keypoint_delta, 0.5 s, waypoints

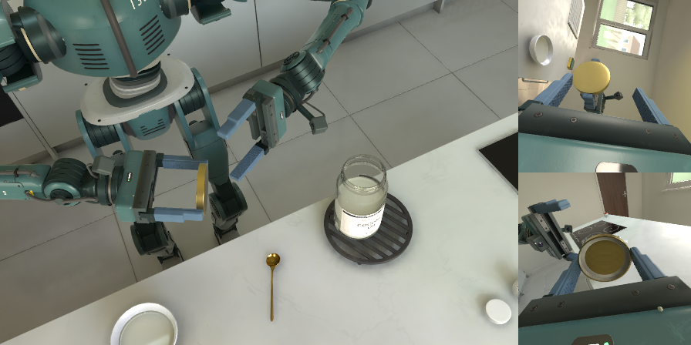R -153 650 444, 99 14 -2, -3 2 -100, 85. L -95 622 491, -58 3 -82, -4 -100 -1, 104. Camera 920, -7 81 59, 100 8 0

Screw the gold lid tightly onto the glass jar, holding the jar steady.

R496487506500468502506464512 L496502498504495502495495502
